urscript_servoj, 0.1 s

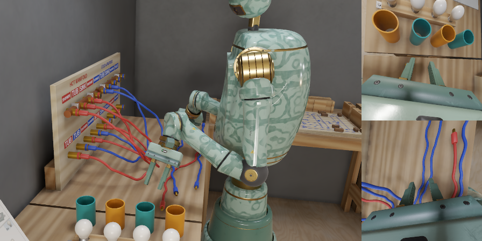R joints -11 8 -31 133 15 -136 143, 296 -215 892, 35 -42 -84, -92 -32 -22, 35. L joints -6 12 -11 131 30 -139 141, 330 324 902, 25 49 -84, 97 -17 18, 35. Torso joints 395. Base. Camera 165 1324 1460, 9 -94 -32, -99 -11 6
servoj([-0.1879, 0.1313, -0.5361, 2.3151, 0.2680, -2.3750, 2.5017]) # right
rq_move(173) # right
servoj([-0.0999, 0.2157, -0.1959, 2.2799, 0.5227, -2.4327, 2.4609]) # left
rq_move(173) # left
set_torso([0.395])
set_base([0.000, 0.000, 0.0000])

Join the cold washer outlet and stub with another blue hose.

servoj([-0.2576, 0.1265, -0.3622, 2.3116, 0.2742, -2.3537, 2.5557]) # right
servoj([-0.2086, 0.1428, -0.1352, 2.2849, 0.4380, -2.3943, 2.5241]) # left
set_base([0.000, 0.000, -0.0001])
